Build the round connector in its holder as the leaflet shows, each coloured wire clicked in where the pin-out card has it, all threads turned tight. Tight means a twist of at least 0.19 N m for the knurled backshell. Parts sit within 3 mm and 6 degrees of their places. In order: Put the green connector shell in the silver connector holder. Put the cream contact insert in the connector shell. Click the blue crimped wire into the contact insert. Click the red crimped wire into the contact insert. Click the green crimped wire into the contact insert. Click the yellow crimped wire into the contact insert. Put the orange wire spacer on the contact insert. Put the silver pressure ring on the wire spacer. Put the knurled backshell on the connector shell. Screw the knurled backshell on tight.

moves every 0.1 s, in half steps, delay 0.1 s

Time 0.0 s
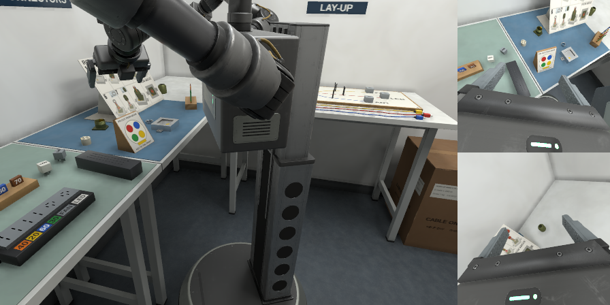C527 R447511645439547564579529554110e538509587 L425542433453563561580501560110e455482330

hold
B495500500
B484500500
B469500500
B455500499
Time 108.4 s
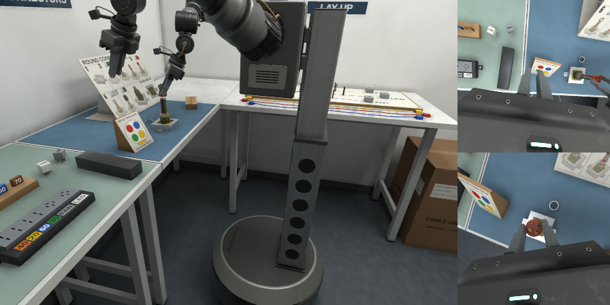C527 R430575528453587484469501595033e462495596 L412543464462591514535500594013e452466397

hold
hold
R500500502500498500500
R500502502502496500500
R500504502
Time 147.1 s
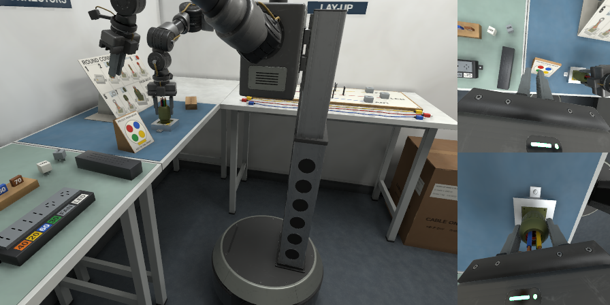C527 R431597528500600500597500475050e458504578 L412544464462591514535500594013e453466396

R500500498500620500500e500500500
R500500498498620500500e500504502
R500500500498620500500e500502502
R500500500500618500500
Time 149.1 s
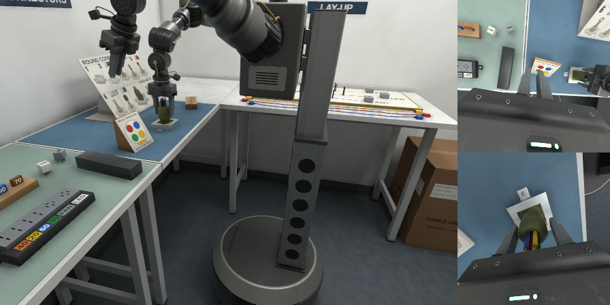C527 R431597528500600500600500492062e459496575 L412544464462591514535500594013e452466396

R500500500500382500500e506474487
R500498500500380500500e503486490
R500498500500382500500e500500500
R500500500500380500500
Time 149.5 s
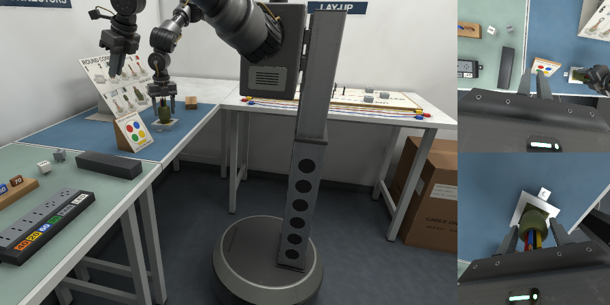C527 R431597528500600500579500561062e459493572 L412543464462591514535500594013e453466396

R500500500500380500500e500500500
R502500500500382500500e500502502
R502500500500382500500e500500502
R500500500500380500500e500500502
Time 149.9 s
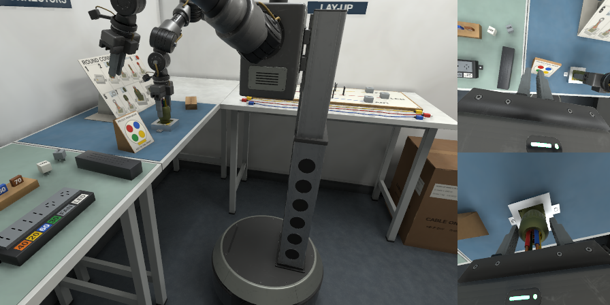C527 R431597528500600500509500600062e459493572 L412544464462591514535500594013e453466396

R500500500500380500500e500502504
R500500500500380500500e500502502
R500500500500382500500e500502502
R500500500500382500500
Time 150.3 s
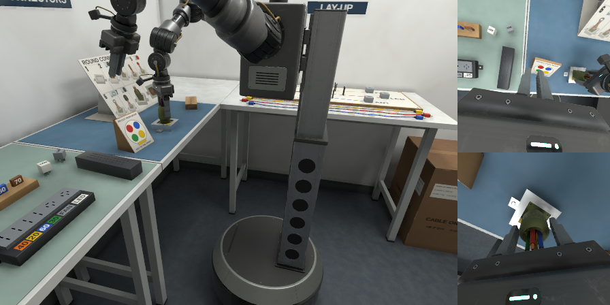C527 R431597528500600500431500573062e459493572 L412544464462591514535500594013e453466396

R500500500500382500500e500500500
R500498500500382500500e500502504
R502500502500380500500
R500500502500382500500e500500500
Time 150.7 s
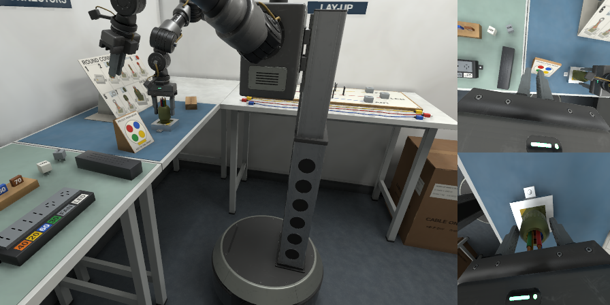C527 R431597528500600500400500499062e459492572 L412543464462591514535500594013e453466396

R500500500500380500500
R500500500500382500500
R500498500500388500460
R502498500500428498460
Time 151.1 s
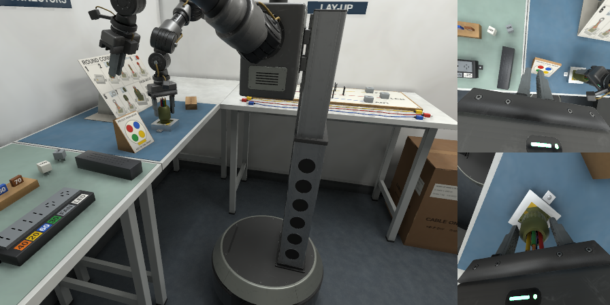C527 R431597528499600500434500425062e460490570 L412544464462591514535500594013e453466396

R500500500500470500460
R500500500500494500460
R500500500500500500490
R500500500500500500490
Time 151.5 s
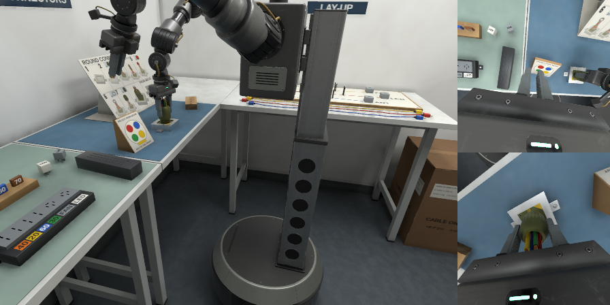C527 R431597528500600500453500412050e460489569 L412543464462591514535500594013e453466396

R500500500500500500490
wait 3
R500500500500548500500
R500500500500594500500
R500500502500616500500
